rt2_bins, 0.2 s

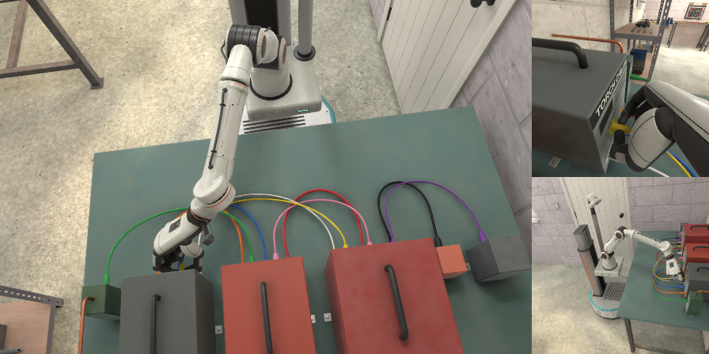R 802 -341 907, 53 -3 -85, -5 -100 0, 2, tips 24 49 154, 26 81 157, 9 64 89, -14 61 79, -31 59 72. Base. Camera 1034 -56 2021, -40 -1 -92, 13 99 -7

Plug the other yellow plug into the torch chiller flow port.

0 128 128 128 128 128 128 248 128 125 129 128 131 129 128 128 128 128 128 128 128 128 128 128 128 128
